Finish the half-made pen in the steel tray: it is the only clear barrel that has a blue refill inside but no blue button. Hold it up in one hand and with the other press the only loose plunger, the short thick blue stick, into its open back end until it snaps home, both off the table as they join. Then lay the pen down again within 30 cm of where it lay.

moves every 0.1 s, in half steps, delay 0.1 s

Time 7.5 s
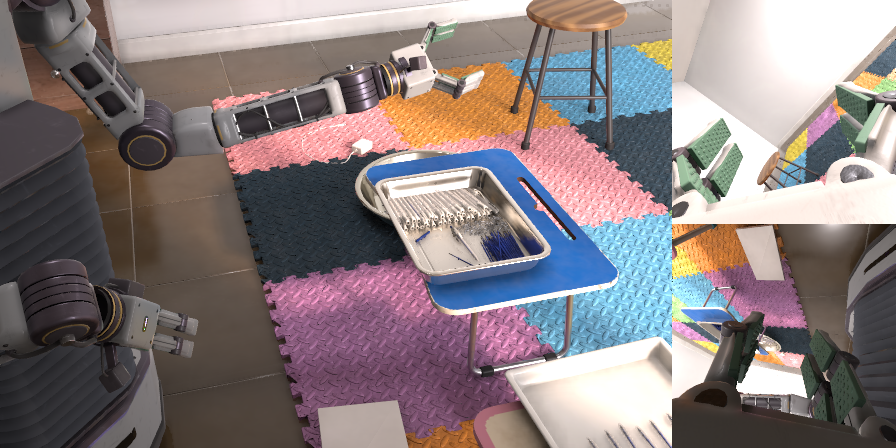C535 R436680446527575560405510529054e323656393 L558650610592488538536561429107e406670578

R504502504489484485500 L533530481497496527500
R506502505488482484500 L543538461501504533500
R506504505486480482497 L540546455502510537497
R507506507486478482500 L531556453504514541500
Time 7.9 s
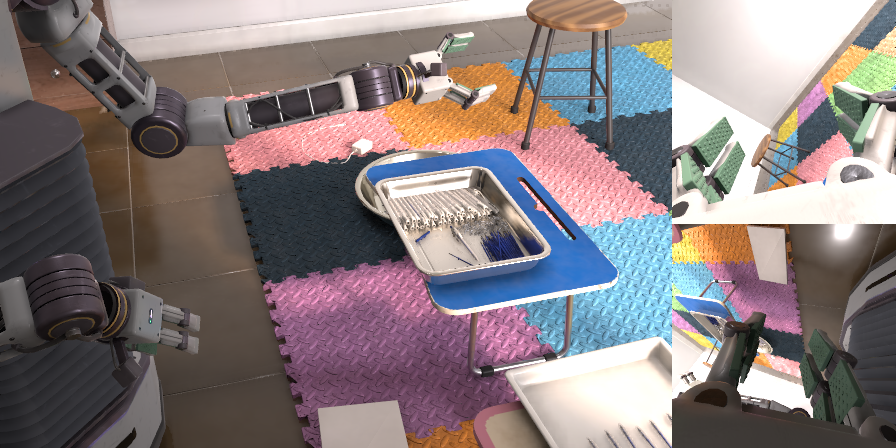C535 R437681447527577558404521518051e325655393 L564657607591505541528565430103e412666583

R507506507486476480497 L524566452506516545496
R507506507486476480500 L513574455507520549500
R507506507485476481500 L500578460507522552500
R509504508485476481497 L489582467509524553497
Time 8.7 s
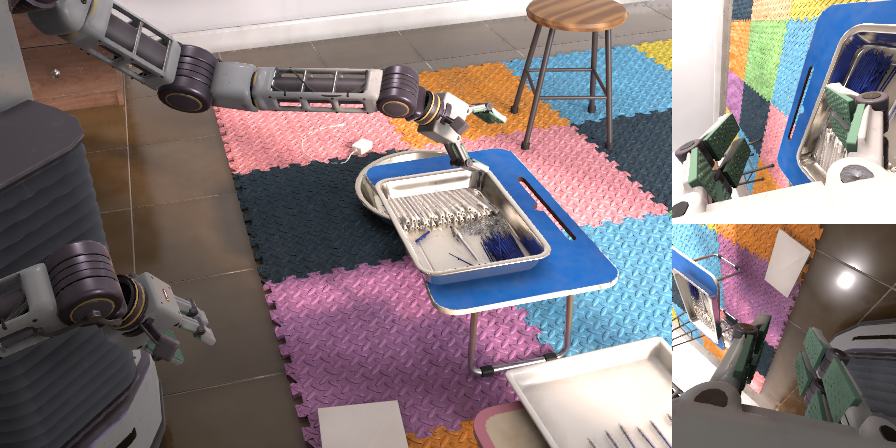C535 R442685451530581550416547472039e330653393 L564694592571568520451567443091e424649600

R509508514479468479500 L419584516505536566500
R512508513479468479500 L411572525502534561500
R511508512482470481500 L415562529499530552500
R508506509483474483497 L428556527498524544500
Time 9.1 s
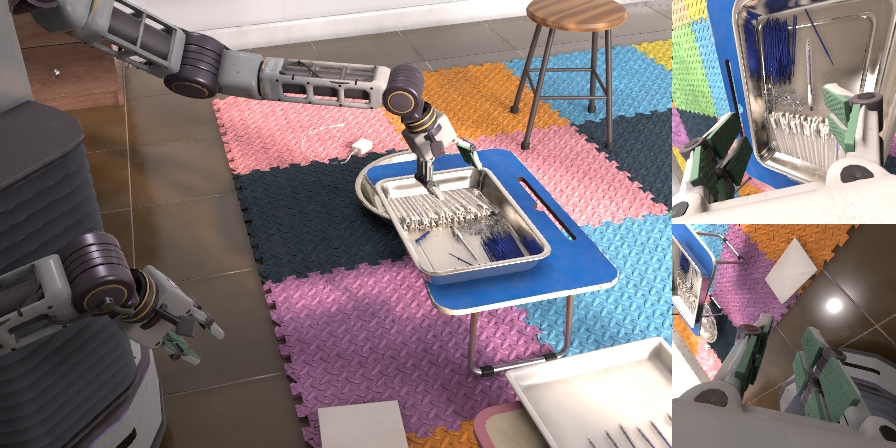C535 R444687453531584546432553449035e333652393 L549710595541591510418541460088e426646602

R506504508488480487500 L450546520498516530500
R503504505491486489500 L467536513498510520500
R501500501494492495500 L482522505499504510500
hold
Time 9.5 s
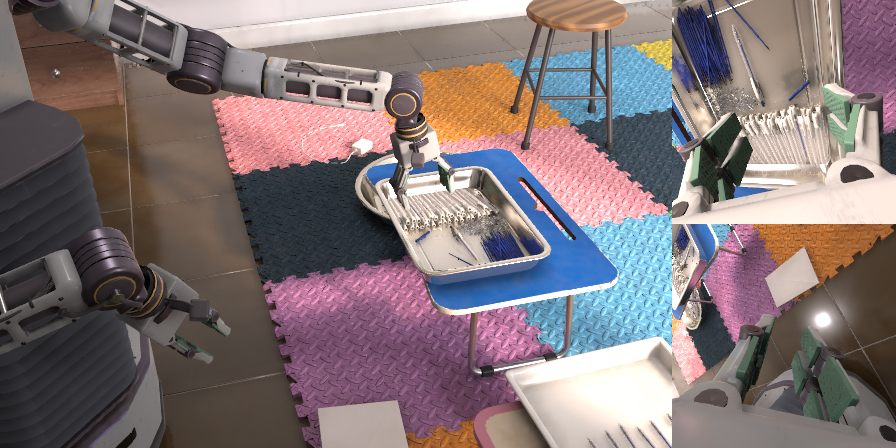C535 R446689455532585542447553434032e335651393 L537722600518598505406519472088e428645602

R499496501 L496498502
hold
hold
R499502499 L499500499
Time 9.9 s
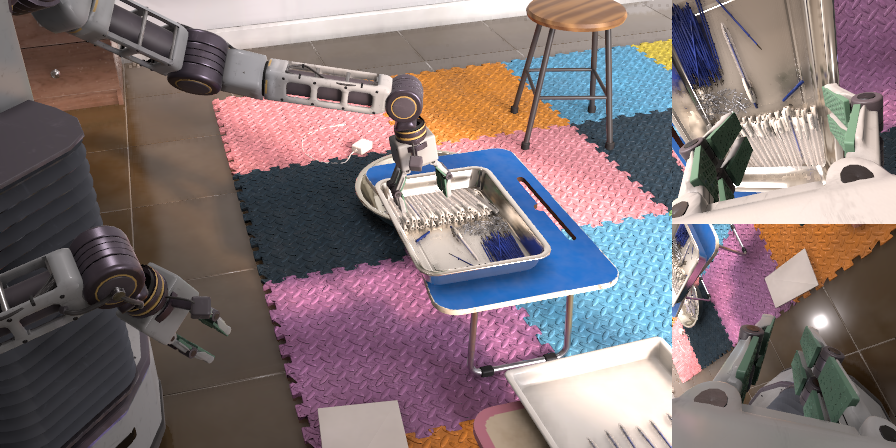C535 R446689455532585542448553432032e335651393 L536723600517598504406518472088e428645601

R499512499e501516501 L499510499e507514493
R497520500e501524501 L499518499e505524494
R499514501e501520501 L497514500e504520496
R500500500 Le504508496
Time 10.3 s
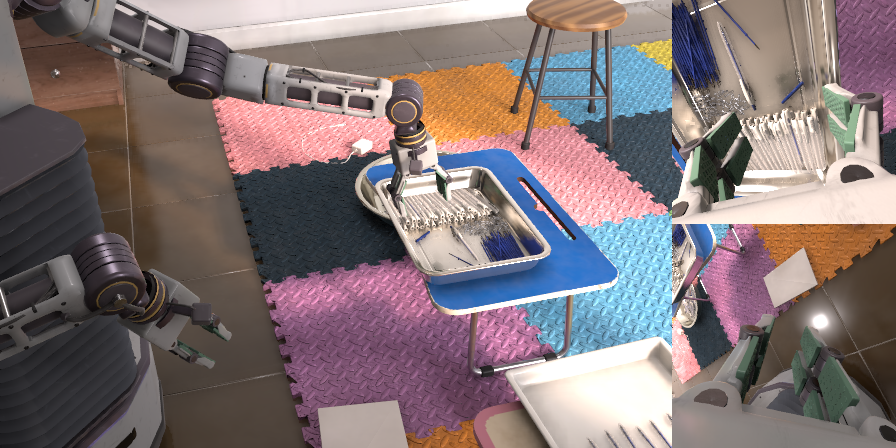C535 R446692455532585542448552433032e335654393 L536726600517598504406517472088e428648601

hold
hold
L499496499
hold
L500498500501500499486
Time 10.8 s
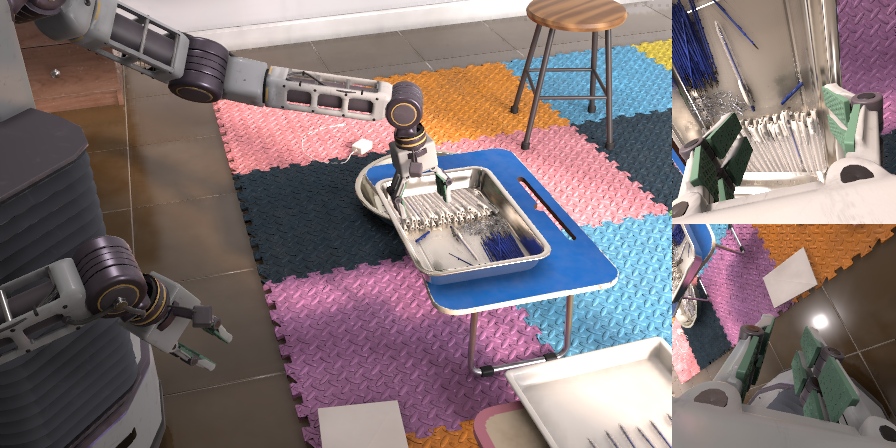C535 R446693455532585542448553433032e335655393 L536727600517598504406518472088e428649601

L499504501501500496500
L499510501502500494465
L500514500502500491500
L503518500504500490470
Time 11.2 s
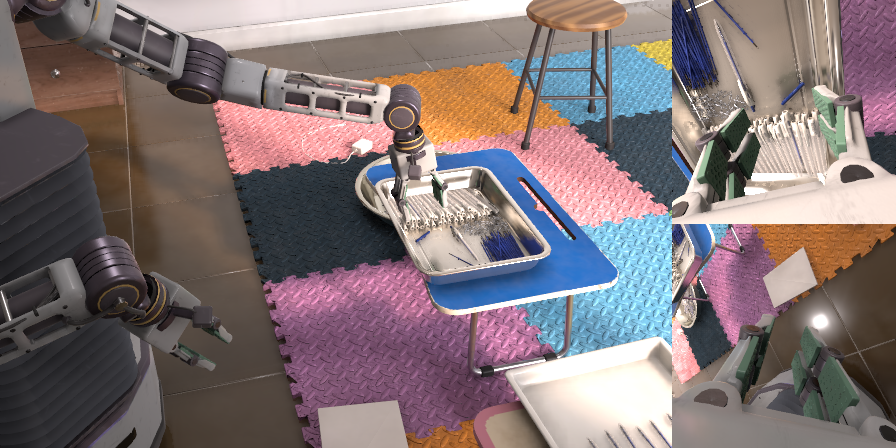C535 R446693455532585542448553433032e335655393 L536728600519598505406520472061e427649601

L501524501505500488500
L504530501504500490478
L507536501501500493500
L509536502501500496497
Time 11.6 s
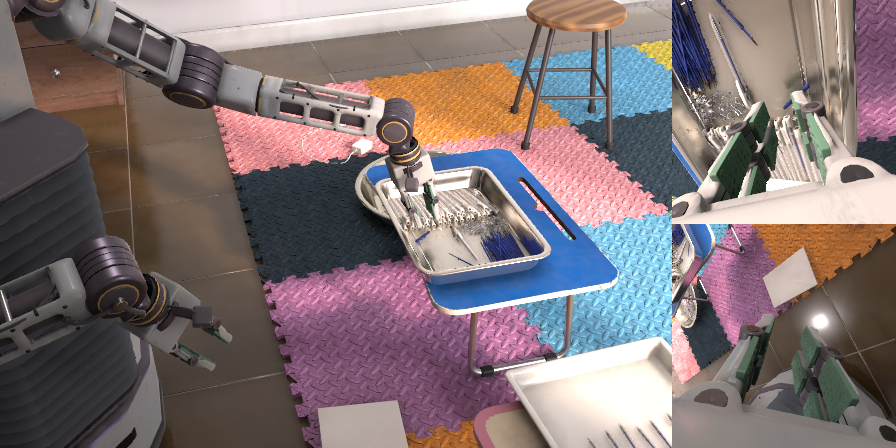C535 R446693455532585542448553433032e335655393 L538736600527596508408528473023e426652599

L507528504
L504514501
L500504500
L500496500
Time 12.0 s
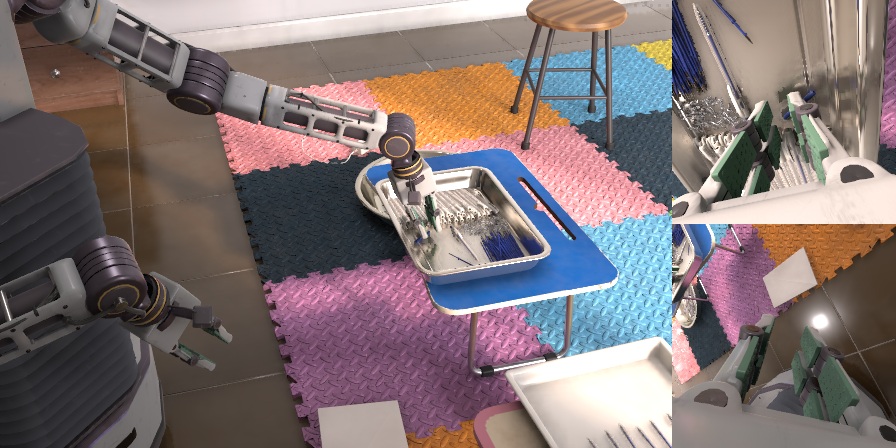C535 R446693455532585542448553433032e335655393 L539742601528596508408529473020e428652595

hold
hold
L497496500500500500492
hold
hold
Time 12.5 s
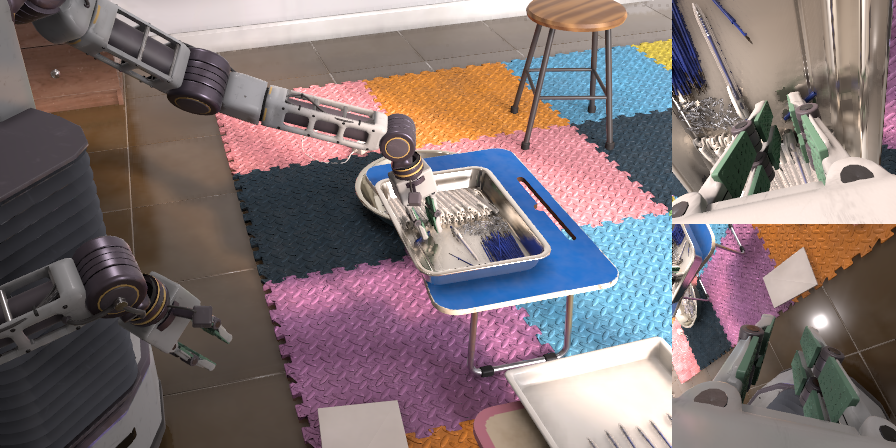C535 R446693455532585542448553433032e335655393 L539742601528596508408529473014e428652595

L500494500500500500497
hold
hold
hold
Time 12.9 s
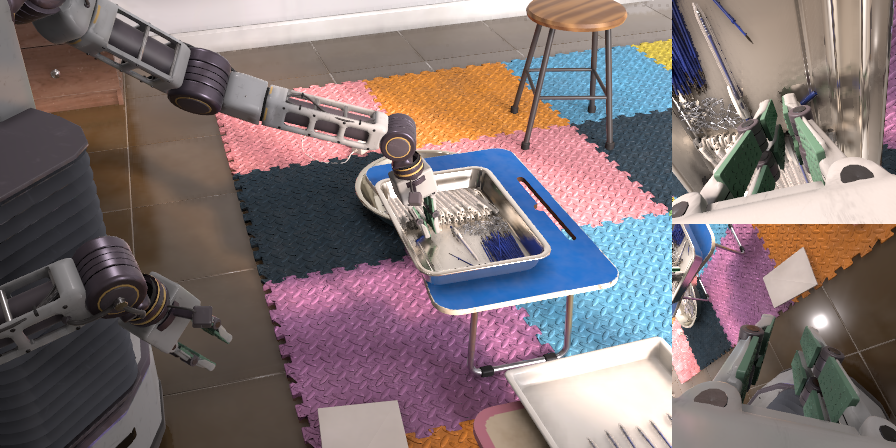C535 R446693455532585542448553433032e335655393 L540742601528596508408529473011e429652595

hold
L497496500500500500495
L497496500500500500495
L497494500500500500495
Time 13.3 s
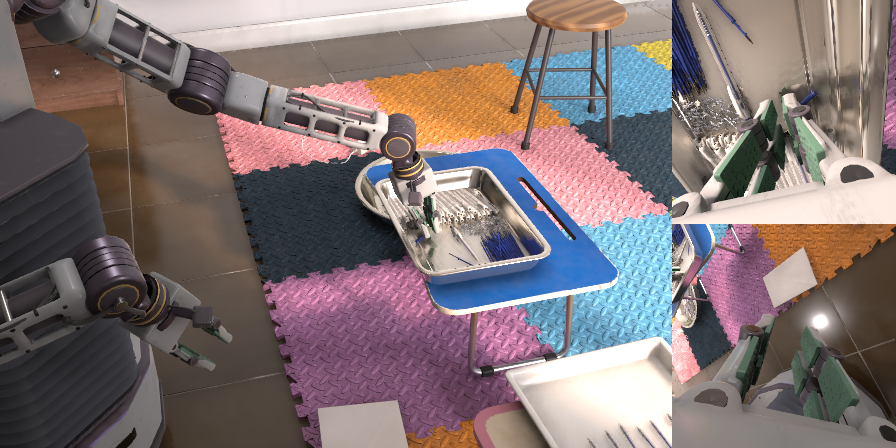C535 R446693455532585542448553433032e335655393 L539742601528596508408529473009e429652595

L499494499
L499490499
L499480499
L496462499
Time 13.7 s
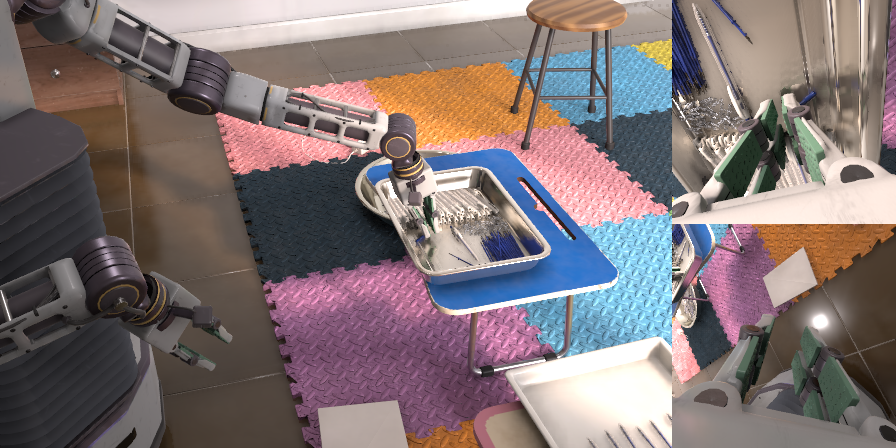C535 R446693455532585542448553433032e335655393 L539741601528596508408529473009e428652595

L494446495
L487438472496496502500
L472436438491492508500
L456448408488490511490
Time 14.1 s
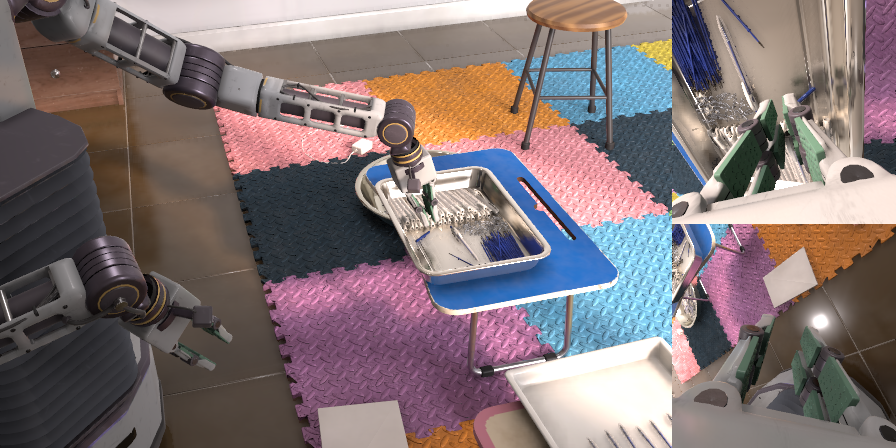C535 R446693455532585542448553433032e335655393 L538732598528596508408529472010e425652601

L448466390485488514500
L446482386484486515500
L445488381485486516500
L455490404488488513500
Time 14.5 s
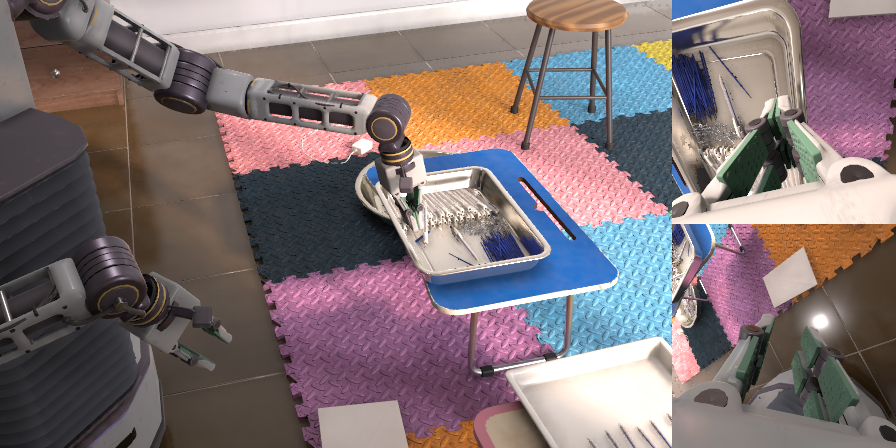C535 R446693455532585542448553433032e335655393 L528724577519598501409518462000e420655601

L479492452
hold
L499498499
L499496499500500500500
